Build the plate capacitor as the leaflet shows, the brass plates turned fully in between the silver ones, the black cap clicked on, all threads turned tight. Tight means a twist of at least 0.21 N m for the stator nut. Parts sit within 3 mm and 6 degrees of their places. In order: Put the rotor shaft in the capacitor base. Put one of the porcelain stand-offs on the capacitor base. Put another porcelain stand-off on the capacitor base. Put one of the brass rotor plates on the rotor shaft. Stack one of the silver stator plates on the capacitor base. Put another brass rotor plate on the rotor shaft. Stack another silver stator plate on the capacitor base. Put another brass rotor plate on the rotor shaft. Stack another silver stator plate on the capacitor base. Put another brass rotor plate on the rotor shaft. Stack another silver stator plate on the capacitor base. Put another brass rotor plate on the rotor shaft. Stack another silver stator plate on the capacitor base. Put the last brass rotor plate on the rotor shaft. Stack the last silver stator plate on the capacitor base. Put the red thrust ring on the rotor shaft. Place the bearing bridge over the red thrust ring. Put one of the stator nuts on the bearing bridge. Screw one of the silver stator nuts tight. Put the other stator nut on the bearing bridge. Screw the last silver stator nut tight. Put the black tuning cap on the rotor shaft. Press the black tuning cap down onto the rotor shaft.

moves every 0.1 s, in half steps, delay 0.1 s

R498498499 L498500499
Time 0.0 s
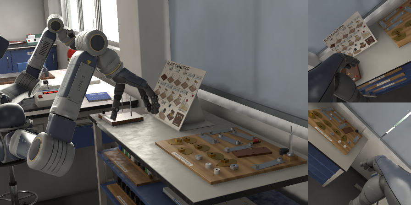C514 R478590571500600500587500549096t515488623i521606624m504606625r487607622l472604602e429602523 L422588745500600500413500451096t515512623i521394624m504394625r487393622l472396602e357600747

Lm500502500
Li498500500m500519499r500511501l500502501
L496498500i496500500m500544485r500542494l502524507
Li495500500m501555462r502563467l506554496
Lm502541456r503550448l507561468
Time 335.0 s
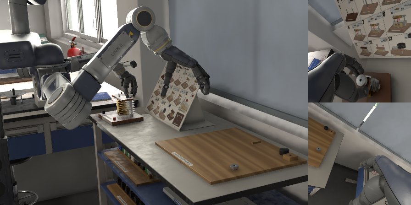C514 R515578578500600500599500513096t515488623i521606624m504606625r487607622l472604602e439576540 L462633820500600500459500409032t516477624i524430625m506430626r490460564l478460558e373591781

L498498499499400502500
L498498499499400502500
L497500497499412502500l500501501e595486476
L495500496499450502500
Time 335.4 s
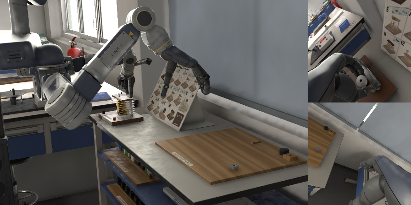C514 R515578578500600500599500513096t515488623i521606624m504606625r487607622l472604602e439576540 L462633821501600500532500405032t516477624i524430625m506430626r490460566l479460559e393589779

hold
hold
hold
hold
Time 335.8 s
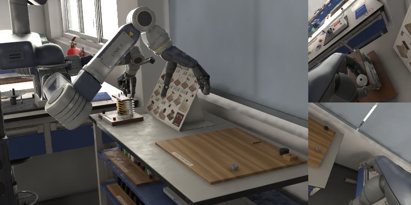C514 R515578578500600500599500514096t515488623i521606624m504606625r487607622l472604602e439576540 L462633820500600500552500414032t516477624i524430625m506430626r490460566l478461560e399587777

L500500500500502500500t499498500i500502500m500502500
L500500500500506500500t499495500i500505500m500506500
L498500499500506500500i500505500
L496498498500506500500t500495500i500505500m500506500
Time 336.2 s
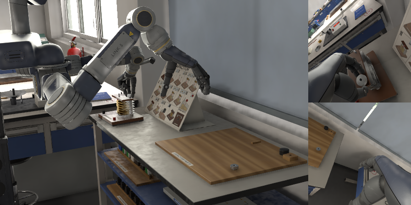C514 R515578578500600500599500513096t515488623i521606624m504606625r487607622l472604602e439576540 L462633820500600500550500413028t515475624i524432625m506432626r490460566l478461560e399587777

L496498498500508500500t500496500i500505500m500500499
L498500499500512500500t500499500i499501500m500502499
L498500499500522500500t500493498i499503499m500505498r500500499l500500499
L498498499500536500500t501488497i499506498m500508498r500500497l501500497
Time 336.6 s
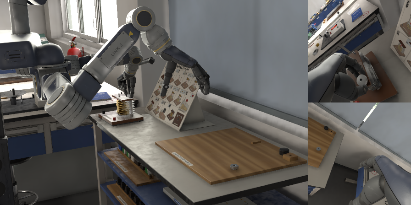C514 R515578578500600500599500514096t515488623i521606624m504606625r487607622l472604602e439576540 L462633820500600500544500410023t515472625i524435626m506434626r490460566l478461560e397588778

L498500499498566499500e435506515
L498500499498594499500t500488497i499507498r500500497l501499497
L498498499499608497500m500507497r500500497l501499497e402510510
L498498499501608498500t500487496r500500497
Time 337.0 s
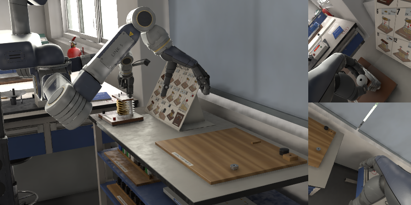C514 R515578578500600500599500514096t515488623i521606624m504606625r487607622l472604602e439576540 L462633820499600500498500400021t515471624i524436625m506436626r490460563l479461557e383590781

L498498499501600498500t501485496i499507498m500508497r500500497l500500498e431506498
L498498499499592497500t501483495i499508498m500509497r500500497l500500498e451498498
L498498499499588497500l500500498
L498498499501584498500r500499498l500499498
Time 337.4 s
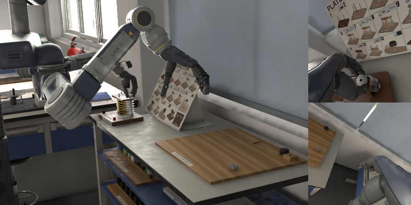C514 R515578578500600500599500514096t515488623i521606624m504606625r487607622l472604602e439576540 L462633820499600500430499429020t515471624i524436625m506436625r490460559l479460554e367590781

L500498500501582498500r500499498
L500498500500584500500
L498498499500588500500
L498498499501576498500r499499499l500499499e557484505
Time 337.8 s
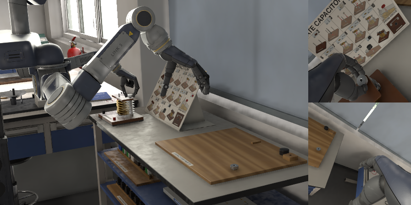C514 R515578578500600500599500514096t515488623i521606624m504606625r487607622l472604602e439576540 L462633820500600500401500484020t516471624i524437625m506436626r490459557l479459552e369593781

L499498497501542498500
L499498497
Lt499482495r500498499
hold
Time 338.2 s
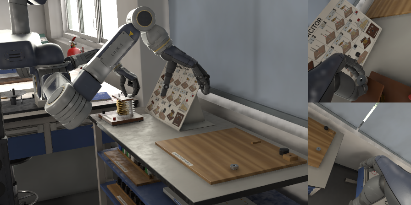C514 R515578578500600500599500514096t515488623i521606624m504606625r487607622l472604602e439576540 L462633820501600500402501519020t516472624i524437625m506437626r490458556l478458551e376591781

Lt499489497i499505498m500505498r500499500
L498498499500496500500t501498500i500501500m500501500r500501500
L498498499500492500500t501501500i500498500m500499500
L498498499500490500500t501502500i500497500m500497500r500501500
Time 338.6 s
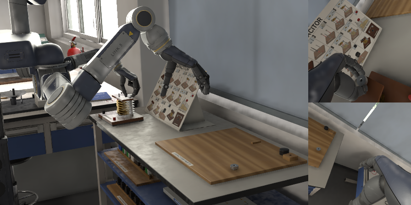C514 R515578578500600500599500514096t515488623i521606624m504606625r487607622l472604602e439576540 L462633820500600500402500518021t515473625i524437625m506436626r490457556l478458551e376591781

L498500499500476500500t501503500i500496500m500496500
L498500499499448502500t500504500i500494500m500494500r500501502l500501501
L496498498499424502500t500503499i500496500r500503503
L497498497500418500500t499501500r500501506l500501504
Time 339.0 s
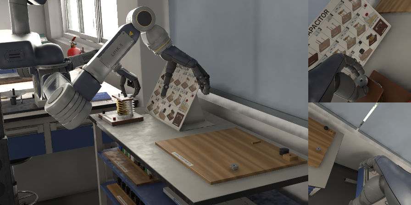C514 R515578578500600500599500513096t515488623i521606624m504606625r487607622l472604602e439576540 L462633820500600500400500496029t516476625i524432625m506432626r490458556l478459551e372593781

L499498497501418498500
L500498500500416500500t499499500m500500499r500500503l501501506
L500498500500414500500i499500500r500500502
L500500500500412500500r500500502l501501504
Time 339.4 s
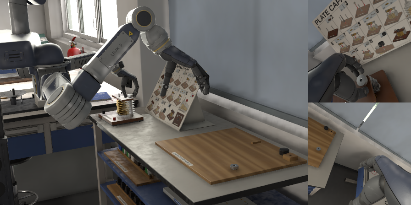C514 R514578578500600500599500513096t515488623i521606624m504606625r487607622l472604602e439576540 L461633820500600500421500438033t515477625i524430625m506429626r490460562l478460556e366591781

L498500499500408500500r500500502e559486506
L498498499500402500500r500500502
L498498499499400502500r500500502e593486497
L499498497499400502500
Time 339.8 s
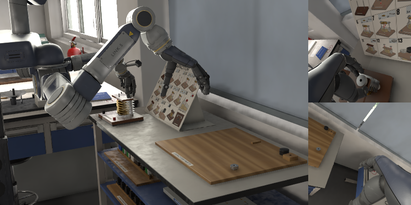C514 R515578578500600500599500513096t515488623i521606624m504606625r487607622l472604602e439576540 L462633820501600500479500402032t515477624i523430625m506429625r490460565l479461559e377589782

L498500499499400502500e605486480
L497500497499416502500
L495498496499454502500
hold
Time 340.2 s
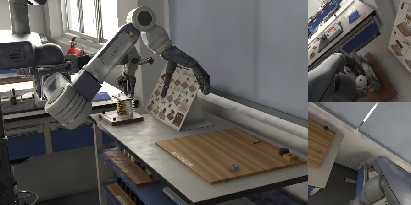C514 R515578578500600500599500514096t515488623i521606624m504606625r487607622l472604602e439576540 L462633820501600500547500412032t515477624i523430625m506429625r490460566l479461560e397586778

hold
hold
hold
L500500500500504500500t500497500i500502500m500502500
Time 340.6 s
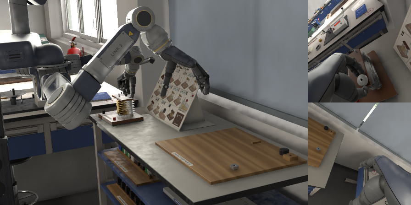C514 R514578578500600500599500514096t515488623i521606624m504606625r487607622l472604602e439576540 L461633820500600500552500415032t515477624i523430625m506429625r490460566l479461560e399586777

L500500500500506500500t500495500i500505500m500504500
L498500499500506500500t500495500
L496500498500508500500t500495500i500505500m500504500
L496500498500508500500t500496500i500501500m500504500
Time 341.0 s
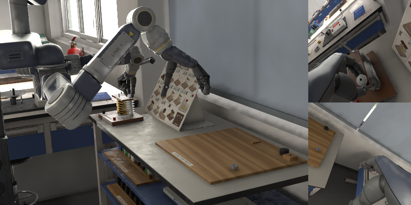C514 R515578578500600500599500513096t515488623i521606624m504606625r487607622l472604602e439576540 L462633820500600500549500413024t515472624i523433626m506433625r490460566l479461560e399587778

L498500499500510500500t500501500m500504500
L498500499500520500500t500496499i500503499m500501500
L498498499500536500500t501490497i499507498m500503498r500500498l500500498
L497498501500568500500t501487496i499507498m500504498r500500497e432502516
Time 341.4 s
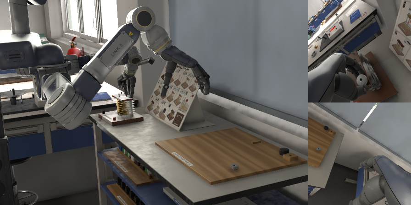C514 R515578578500600500599500514096t515488623i521606624m504606625r487607622l472604602e439576540 L462633820500600500540500408023t515472625i524434626m506435625r490460566l479461560e395587779

L497500501498596499500i499507498r500500497l501500497
L497498501499606497500t501487496m500505498r500500497e400512509
L497498501499608497500t501486496i499508498m500506498r500500497l501499497
L500498500501602498500t501484495r500500497e428500500
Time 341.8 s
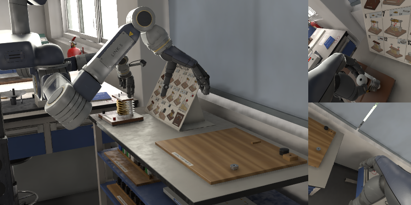C514 R515578577500600500599500514096t515488623i521606624m504606625r487607622l472604602e439576540 L462633820499600500478499403020t515470624i524435625m506435625r490460563l479461557e378589782

L500498500501594498500t501483495i499509498m500507498r500500497l500500498
L500498500499588497500m500506498r500500497l500500498e471506496
L500498500499584497500l500500498
L500498500501582498500
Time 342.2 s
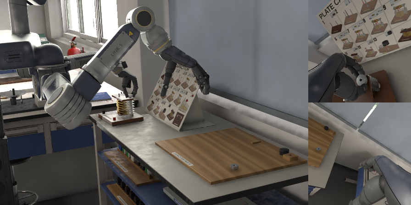C514 R515578578500600500599500514096t515488623i521606624m504606625r487607622l472604602e439576540 L461633820499600500419499442020t515471624i524436625m506436625r490460559l479460554e366590781

L500498500501584498500r499499499l500499499
L500498500500586500500
L501498498500574500500
L501498498500542500500t500483495r500499499l500499499
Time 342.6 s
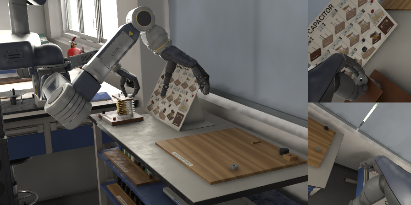C514 R515578578500600500599500514096t515488623i521606624m504606625r487607622l472604602e439576540 L461633820500600500400500500020t516471624i524436625m506436624r490459557l479459552e372592781

L499498497500514500500
L499498497
Lr500498499e502494501
hold
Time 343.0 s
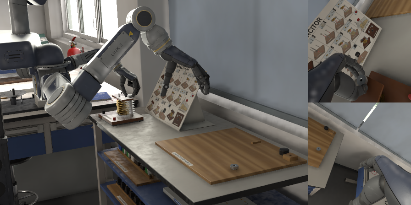C514 R515578578500600500599500514096t515488623i521606624m504606625r487607622l472604602e439576540 L461633820500600500402500519020t516471624i524436625m506436624r490459557l478458551e377591781

hold
L501498498500498500500t500489497i499505499m500503499
L501498498500494500500t500498500i500501500m500501500r500501500
L499498497500490500500t500501500i500499500m500499500
